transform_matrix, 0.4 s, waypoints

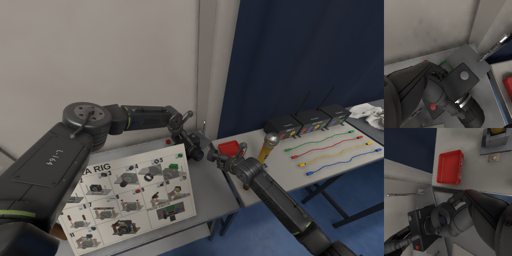R 556 -41 896, 46 86 -21, 40 -41 -82, 52, tips 13 8 105, 20 72 105, 5 72 105, -9 36 47, -18 35 43. L 624 86 888, -20 -56 -80, -65 -54 54, 81, tips 13 10 103, 18 -89 104, 3 -90 105, -11 -90 102, -24 -88 86. Base. Camera 136 9 1467, 71 8 -70, 11 -99 0
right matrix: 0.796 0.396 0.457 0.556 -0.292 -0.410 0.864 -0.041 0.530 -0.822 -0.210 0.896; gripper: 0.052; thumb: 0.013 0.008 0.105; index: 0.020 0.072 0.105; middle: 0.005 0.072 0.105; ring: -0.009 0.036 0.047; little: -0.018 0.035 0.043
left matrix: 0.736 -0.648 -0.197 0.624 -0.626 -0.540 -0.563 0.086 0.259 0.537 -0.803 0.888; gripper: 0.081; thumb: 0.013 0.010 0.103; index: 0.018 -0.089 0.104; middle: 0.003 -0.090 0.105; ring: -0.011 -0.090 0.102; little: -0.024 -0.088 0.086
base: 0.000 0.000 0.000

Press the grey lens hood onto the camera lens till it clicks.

right matrix: 0.736 0.282 0.616 0.538 -0.563 -0.251 0.787 -0.021 0.377 -0.926 -0.026 0.866; gripper: 0.037; thumb: 0.014 0.032 0.101; index: 0.019 0.060 0.104; middle: 0.005 0.060 0.103
left matrix: 0.736 -0.648 -0.197 0.624 -0.626 -0.540 -0.563 0.086 0.258 0.537 -0.803 0.888; middle: 0.004 -0.089 0.105; little: -0.023 -0.087 0.086
